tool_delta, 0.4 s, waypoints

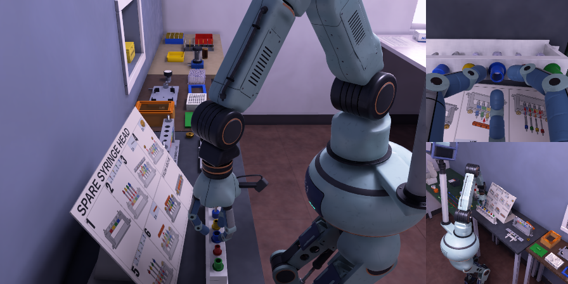R 13 543 577, 1 100 0, -47 1 -88, 29, tips 0 -23 147, 19 11 147, -19 11 147. Base. Camera 1452, 1 49 87, 100 -1 0

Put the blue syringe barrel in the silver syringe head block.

R500499511500500500501t500500500i500500500m500500500 B500500500
